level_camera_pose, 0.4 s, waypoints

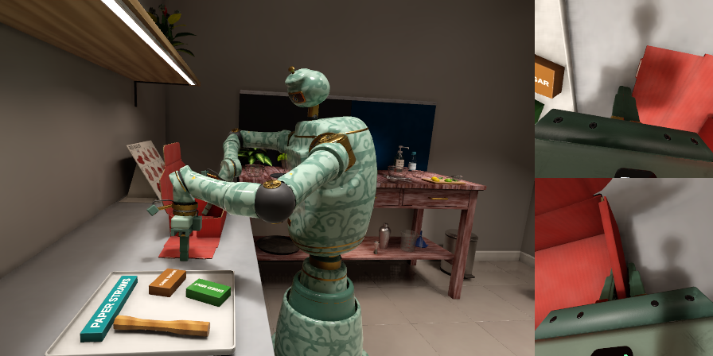R -237 362 1216, -47 88 -3, -5 1 100, 16. L -214 371 800, 0 100 -6, -4 6 100, 0. Base. Camera 384, 1 17 99, 100 -5 0
R441590554453588497495501600016 L446593450500600494496506600000 B500500500

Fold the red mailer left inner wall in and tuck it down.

R440593555450587498496500600016 L446594452501600493497507600000 B500500501
